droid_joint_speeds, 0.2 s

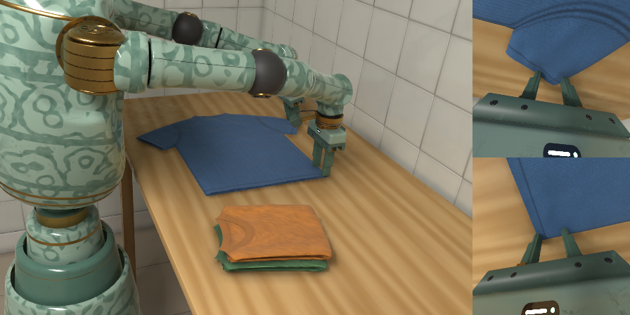R joints 95 6 -119 39 -92 80 -172, 640 -133 18, 1 0 -100, 1 100 0, 40. L joints 85 7 -90 29 97 -71 46, 713 166 17, 30 0 -96, -1 100 0, 40. Torso joints 287. Base. Camera -13 -1089 632, 35 81 -47, 93 -36 7

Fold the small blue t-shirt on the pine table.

[-0.01, 0.00, 0.00, -0.01, 0.00, 0.00, 0.00, 0.64, -0.02, -0.09, 0.03, -0.20, 0.01, 0.04, -0.14, 0.64, 0.000, 0.000, 0.000, 0.00]
